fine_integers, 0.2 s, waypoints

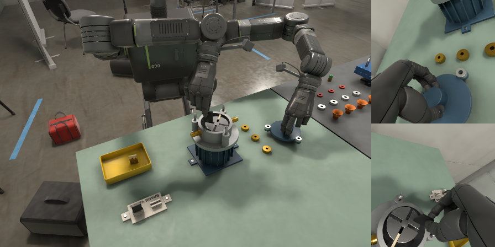R 503 80 995, 0 0 -100, 87 -50 0, 0, tips 15 40 124, 16 55 125, 6 45 64, -10 42 57, -22 41 51. L 471 386 845, 0 0 -100, -73 68 0, 28, tips 15 -25 124, 24 -68 125, 6 -68 125, -10 -43 56, -22 -42 51. Base. Camera 1037 -51 1417, -76 10 -65, 17 98 -5
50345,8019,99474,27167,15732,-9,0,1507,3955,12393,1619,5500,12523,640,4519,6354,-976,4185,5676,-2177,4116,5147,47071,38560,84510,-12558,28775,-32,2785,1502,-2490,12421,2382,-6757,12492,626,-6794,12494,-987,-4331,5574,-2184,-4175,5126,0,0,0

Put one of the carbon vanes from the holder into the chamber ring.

49606,7919,99400,27138,15478,47,0,1615,4682,12173,1723,4779,12311,636,4517,6341,-988,4160,5692,-2130,4103,5207,47078,38568,84580,-12566,28775,-14,1289,1771,-4901,11712,2170,-5384,12044,590,-5834,12137,-998,-4358,5552,-2146,-4175,5128,7,5,2
